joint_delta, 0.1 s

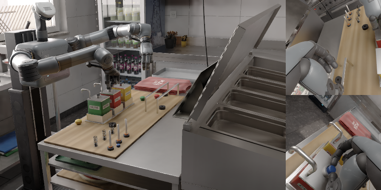R joints 74 58 -59 108 112 -67 -36, 514 -20 149, 2 0 -100, -15 99 -1, 4, tips 17 30 107, 25 58 109, 6 44 68, -13 41 60. L joints 86 74 -67 97 112 -63 -14, 624 175 240, -1 0 -100, -57 82 1, 36, tips 17 -21 124, 26 -73 124, 6 -73 124, -13 -40 67. Torso joints 631. Base. Camera 1389 -1451 649, -41 86 -31, 90 43 -2

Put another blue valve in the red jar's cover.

R500499499498500500499496t500502500i500498499m500500500r500500501 L500499500499500500500501t500500500i500500500m500500500r500500500
